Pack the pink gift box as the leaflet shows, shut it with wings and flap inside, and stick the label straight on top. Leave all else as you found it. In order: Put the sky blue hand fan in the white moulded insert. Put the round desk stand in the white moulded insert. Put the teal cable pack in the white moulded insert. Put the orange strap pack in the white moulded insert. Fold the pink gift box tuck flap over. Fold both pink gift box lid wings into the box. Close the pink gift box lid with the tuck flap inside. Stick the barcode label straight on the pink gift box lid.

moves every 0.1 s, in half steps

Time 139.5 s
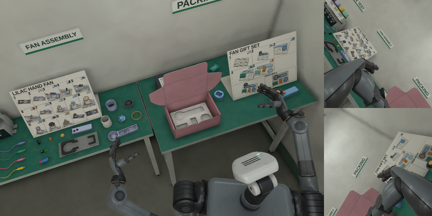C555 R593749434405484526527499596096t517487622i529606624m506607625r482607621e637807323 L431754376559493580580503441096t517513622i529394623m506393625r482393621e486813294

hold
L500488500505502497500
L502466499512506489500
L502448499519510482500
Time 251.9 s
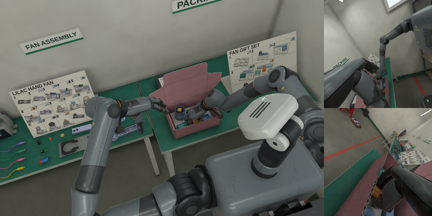C555 R513798435496598521404501473032t517521624i526569624m506571624r486543556e595690406 L470692369530595497423522440096t517513622i529394623m506393625r482393621e426682276

hold
Ri500505501
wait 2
Ri500504500
hold
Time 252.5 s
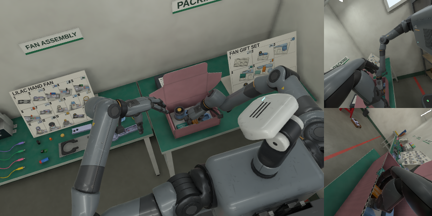C555 R513797435495598521404501473035t517520624i526572625m506571624r486543556e595690406 L470692369530595497423522440096t517513622i529394623m506393625r482393621e426682276

R500490500
R500466500
R498446501i500499500m500501500r500499503
R500440500t500501500r500498506
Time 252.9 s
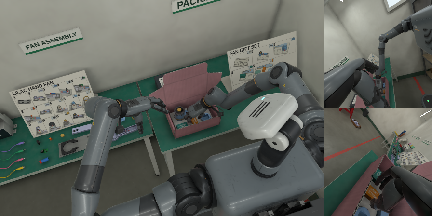C555 R513791435496598521404501473037t517520624i526575625m506571624r486543557e596684407 L470692369530595497423522440096t517513622i529394623m506393625r482393621e426682276

R501432502r500497506
R501418502i500499500m500501501r500498506
R500420500r500499505
R500438500
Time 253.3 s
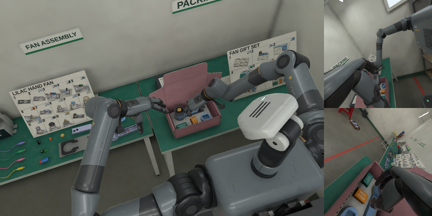C555 R513775435495598521404501473036t517521624i526573625m506573625r487540565e597669407 L470692369530595497423522440096t517513622i529394623m506393625r482393621e426682276

R500462500
hold
hold
hold
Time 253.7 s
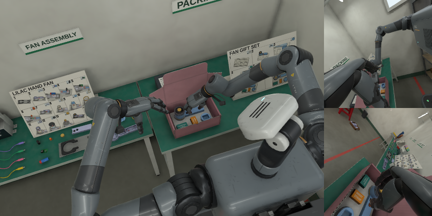C555 R513770435496598521404502472036t517521624i526573625m506573625r487540566e597665406 L470692369530595497423522440096t517513622i529394623m506393625r482393621e426682276

R500500500
Rt499499500i500502500
Rt499492501i501510502m500506501r500499505
Rt499480502i502519502m500517502r500503526
Rt500472499i503527499m500526501r498529550
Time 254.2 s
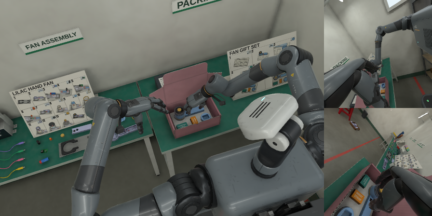C555 R513770435496598521404502472054t516511625i527584627m506580626r487538576e597665406 L470692369530595497423522440096t517513622i529394623m506393625r482393621e426682276

Rt501476497m500526499r496556547
Ri501513497m500517498r496556526
Rr497538505
Rm500503499r498518498
